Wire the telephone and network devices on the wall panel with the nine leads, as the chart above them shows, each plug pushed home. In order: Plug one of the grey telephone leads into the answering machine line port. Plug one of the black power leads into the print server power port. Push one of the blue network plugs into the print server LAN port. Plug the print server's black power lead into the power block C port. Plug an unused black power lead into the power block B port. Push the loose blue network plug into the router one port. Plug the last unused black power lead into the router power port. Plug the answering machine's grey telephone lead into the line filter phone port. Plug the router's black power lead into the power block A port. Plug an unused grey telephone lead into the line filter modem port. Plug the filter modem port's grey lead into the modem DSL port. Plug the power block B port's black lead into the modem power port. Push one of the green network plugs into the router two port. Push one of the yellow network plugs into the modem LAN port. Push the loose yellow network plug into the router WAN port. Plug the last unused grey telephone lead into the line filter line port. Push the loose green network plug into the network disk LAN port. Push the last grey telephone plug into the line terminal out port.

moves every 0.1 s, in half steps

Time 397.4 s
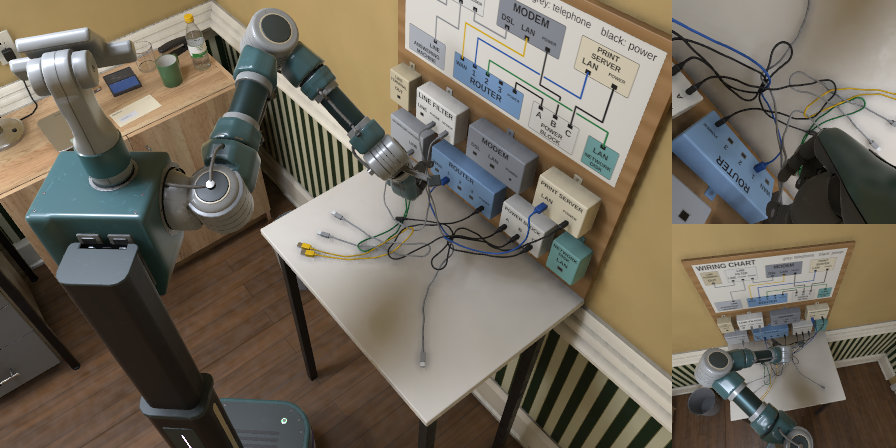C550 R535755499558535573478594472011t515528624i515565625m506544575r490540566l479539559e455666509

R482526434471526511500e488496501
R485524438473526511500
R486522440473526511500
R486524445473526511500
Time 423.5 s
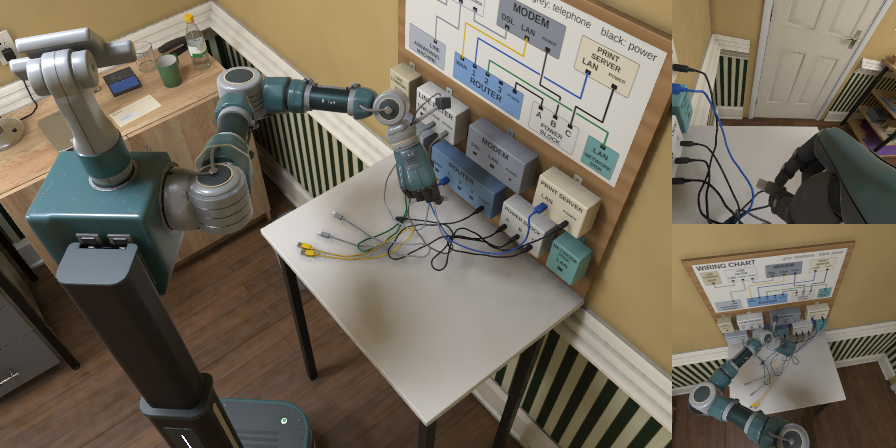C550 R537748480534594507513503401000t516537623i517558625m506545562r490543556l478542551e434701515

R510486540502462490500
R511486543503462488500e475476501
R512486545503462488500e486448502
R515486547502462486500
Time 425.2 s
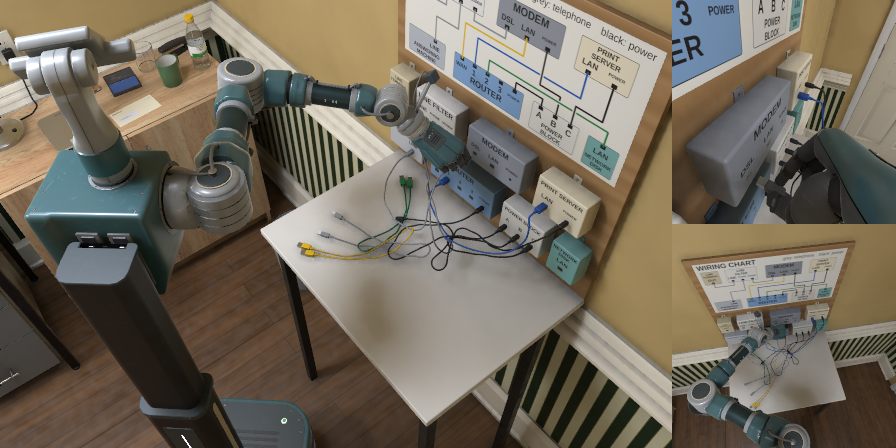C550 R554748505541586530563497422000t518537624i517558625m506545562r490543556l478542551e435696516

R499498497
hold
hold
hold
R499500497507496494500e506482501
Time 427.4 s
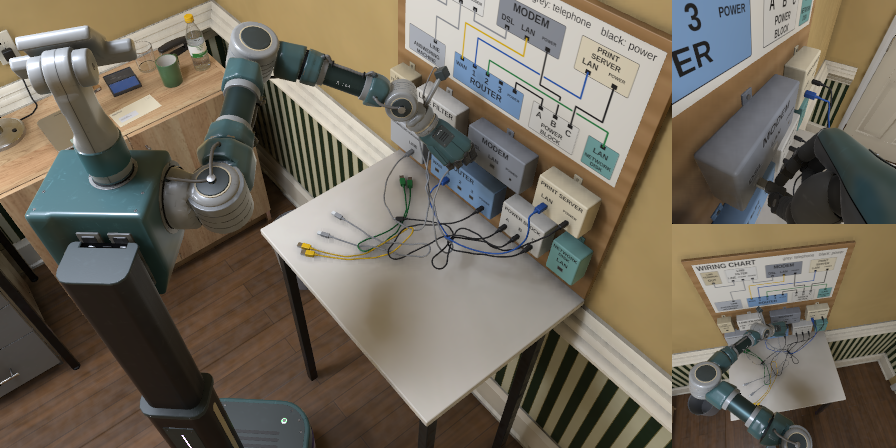C550 R556747506535588533564503423000t517537624i517558625m506545562r490543556l478542551e444675514

hold
hold
hold
R499500497503498499500
R499500497506496496500
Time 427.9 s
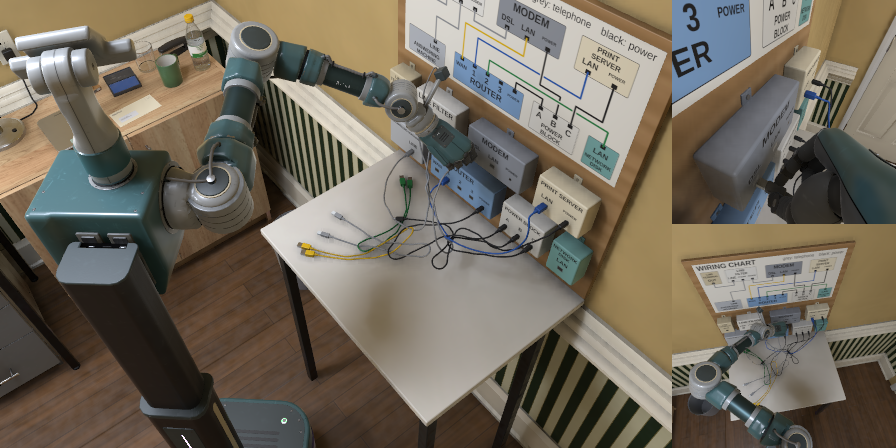C550 R556747506535588533564503424000t517537624i517558625m506545562r490543556l478542551e445675514

R501500498
R502498501503500499500
R503498504
R504498502
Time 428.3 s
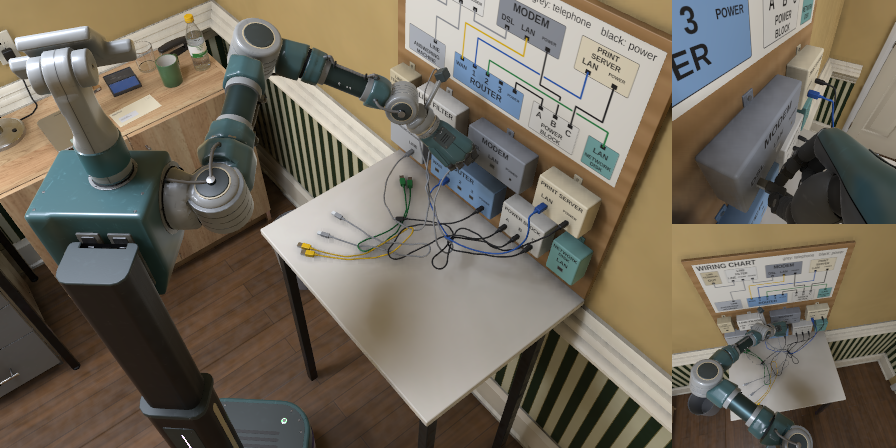C550 R557747506536586536565505424000t516537624i517558625m506545562r490543556l478542551e446673513

R504498502t504517494
R504498502
R504498502
hold
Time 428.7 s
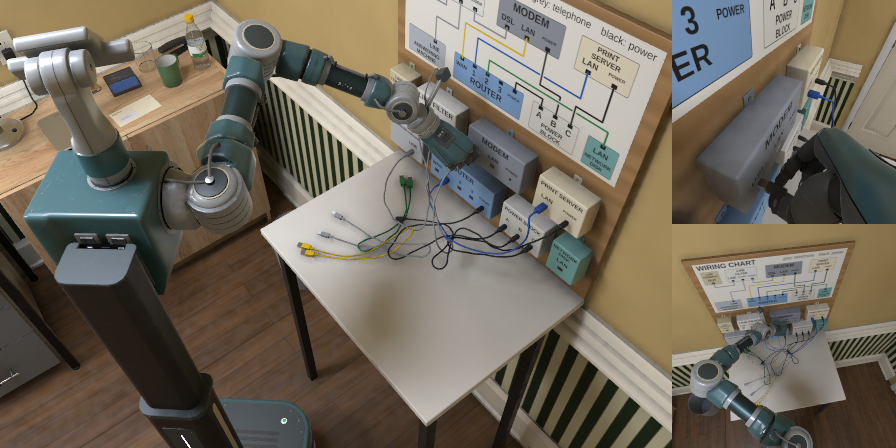C550 R557747506535586536565505424000t516536624i517558625m506545562r490543556l478542551e447674513

hold
R500498500
R496498498
R495500497
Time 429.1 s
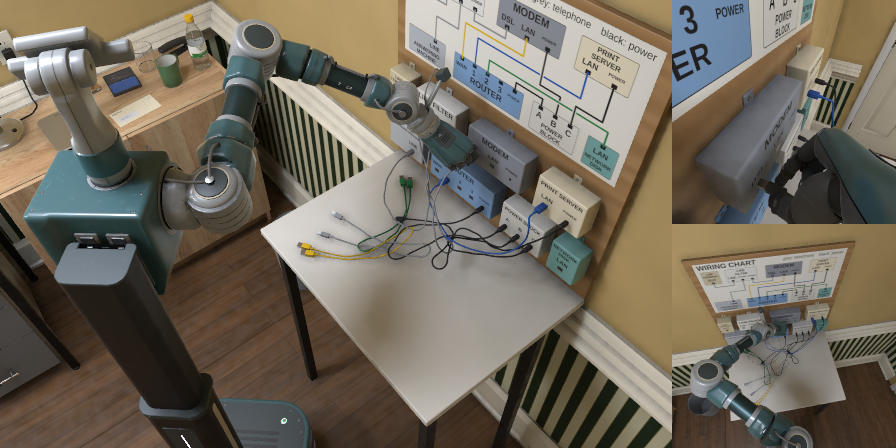C550 R557747506536586536565505424000t516536624i517558625m506545562r490543556l478542551e447674513

R494500495
hold
hold
hold
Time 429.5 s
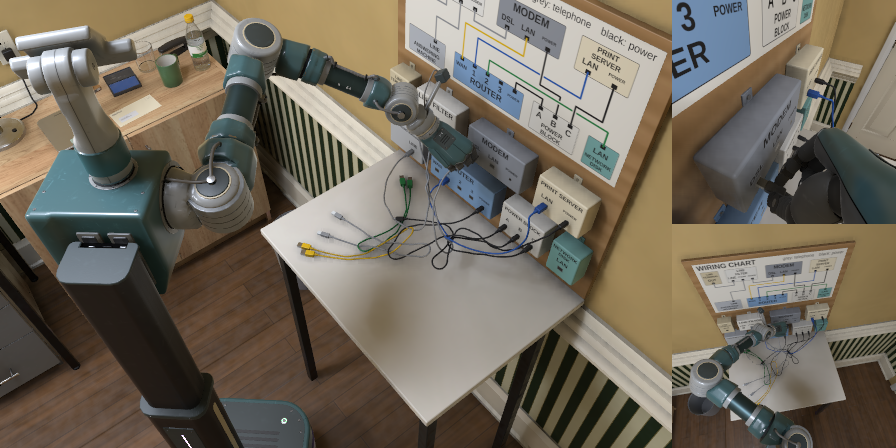C550 R557748506536586536565504424000t517536624i517558625m506545562r490543556l478542551e446673513

hold
hold
R495498497
hold
hold
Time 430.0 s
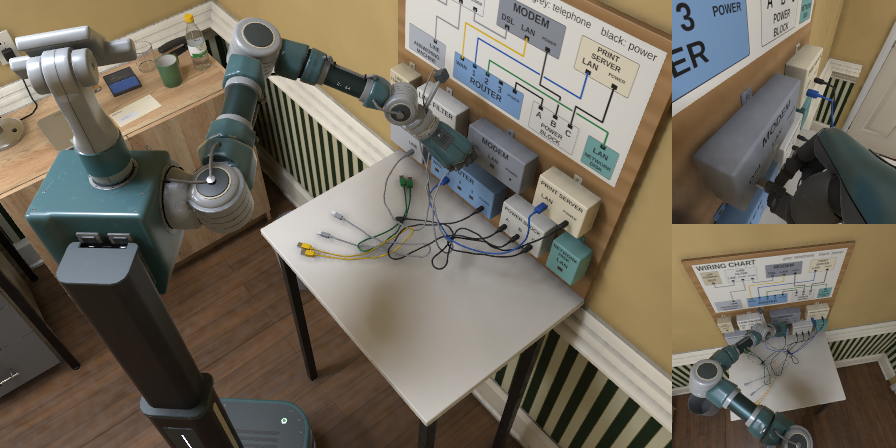C550 R556748506536586536565504424000t517536624i517558625m506545562r490543556l478542551e446673513

hold
R499498497
hold
R502498496
R503498499
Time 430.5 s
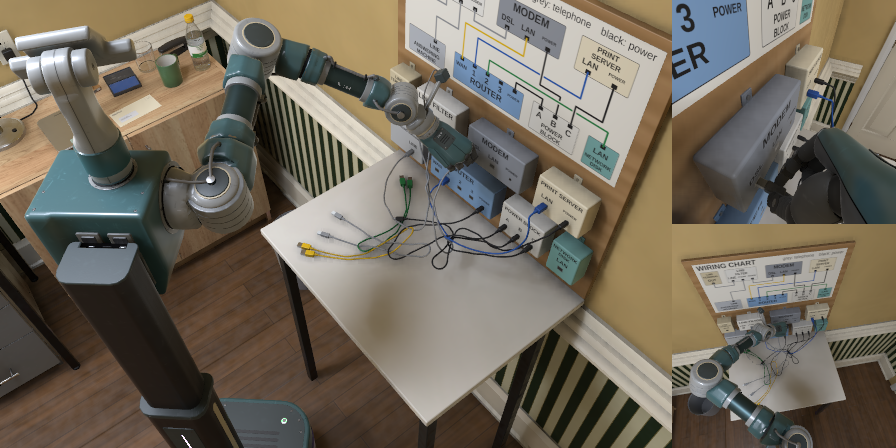C550 R557748506536586536565504424000t517536624i517558625m506545562r490543556l478542551e446673513

R502498501
R502498501
hold
hold
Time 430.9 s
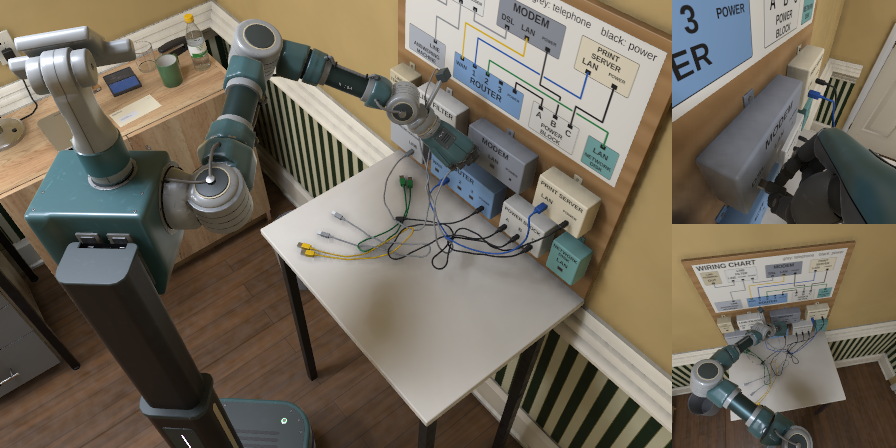C550 R557748506536586536565504424000t517537624i517558625m506545562r490543556l478542551e447674513

hold
R502498501
hold
R501498503
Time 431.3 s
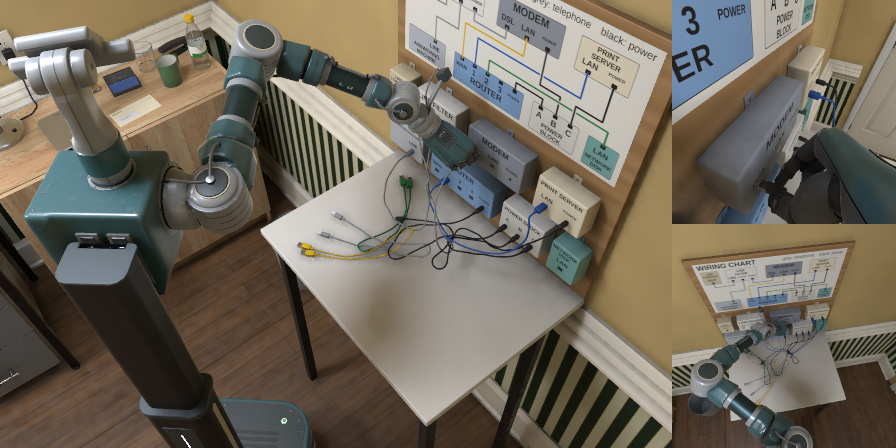C550 R558747506536586536565504424000t516537624i517558625m506545562r490543556l478542551e447674513

hold
hold
hold
R501498503
R502498505
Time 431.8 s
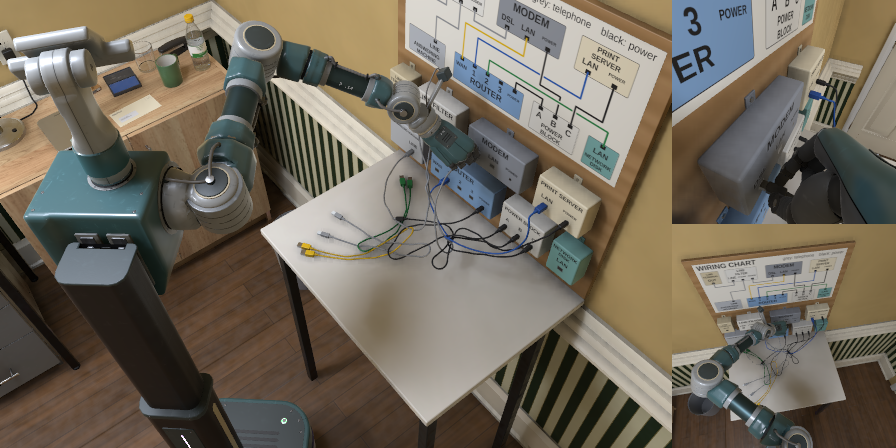C550 R558747507536586535565504424000t516537624i517558625m506545562r490543556l478542551e447675513

R502498505
hold
hold
R502498505
